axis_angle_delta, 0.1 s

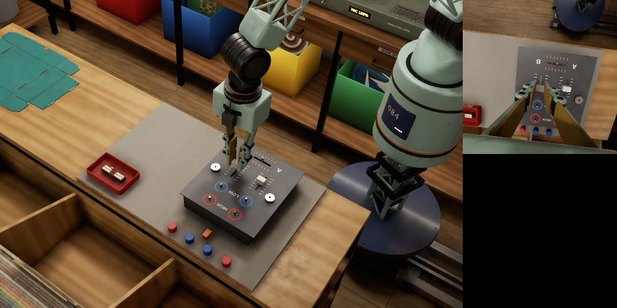R 765 9 120, 2 0 -100, -42 91 -1, 23. Base. Camera 1253 761 1154, -35 -56 -75, -87 49 4

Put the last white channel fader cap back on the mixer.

position: -0.3 -0.1 -0.3; rotation: -0.30 0.95 0.04 0.9; gripper: 0.0
base: 0.0 0.0 0.0
